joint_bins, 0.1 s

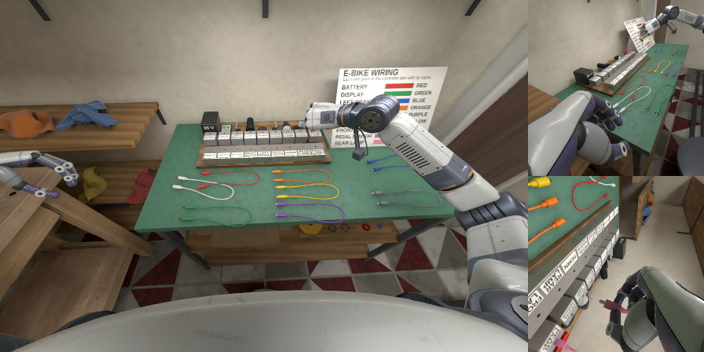R joints 49 52 -43 108 68 -48 -64, 633 -193 172, 80 -4 -59, 3 100 -2, 0, tips 17 35 106, 19 56 108, 7 45 62, -10 43 56, -22 41 51. L joints 77 95 -80 83 147 -83 -49, 390 479 183, -25 -49 -84, -75 64 -15, 24, tips 15 -28 124, 21 -66 125, 4 -66 125, -12 -67 122, -27 -69 109. Torso joints 675. Base. Camera 125 -4 539, 61 -3 -79, -5 -100 0

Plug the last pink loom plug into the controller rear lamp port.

117 124 128 126 107 138 134 0 128 128 128 128 128 128 128 128 128 128 128 128 128 128 128 128 128 128 128 128 128 128 62 128 128 128 128 128 128 128 128 128 128 128 128 128 128 128 128 128 128 128
